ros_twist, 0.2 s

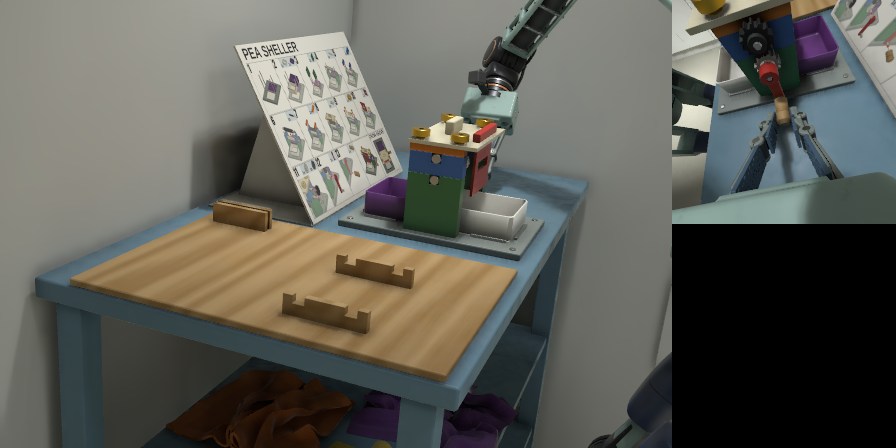R 441 -206 903, -3 71 -70, 100 3 -1, 23. Base. Camera 116 1196 1262, 36 -88 -31, -91 -40 6

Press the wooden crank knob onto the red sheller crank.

twist: {linear: {x: 0.001, y: 0.021, z: -0.001}, angular: {x: 0.03, y: 0.00, z: -0.01}}
gripper: {position: 0.000}
cmd_vel: {linear: {x: 0.000, y: -0.002}, angular: {z: 0.00}}
